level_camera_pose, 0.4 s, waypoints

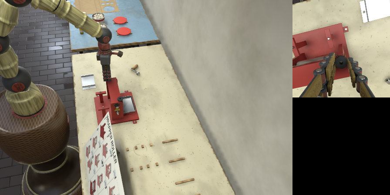R -187 974 1041, -1 100 1, -6 -1 100, 27. Base. Camera 1176, 3 74 67, 100 -4 0
R453743510499600501494499600027 B500500500

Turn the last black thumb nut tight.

R454743510500600501497499600017
